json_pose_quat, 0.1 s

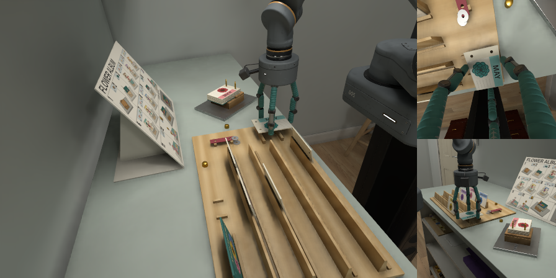R 336 -100 43, 0 -1 -100, 48 -88 1, 87. Camera 606 514 461, -9 -81 -58, -98 17 -9
{"arm": {"position": [0.336, -0.100, 0.043], "rotation": [0.003, 0.969, 0.245, -0.001], "gripper": 0.087}}

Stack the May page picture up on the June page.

{"arm": {"position": [0.335, -0.100, 0.081], "rotation": [0.003, 0.969, 0.246, -0.001], "gripper": 0.076}}
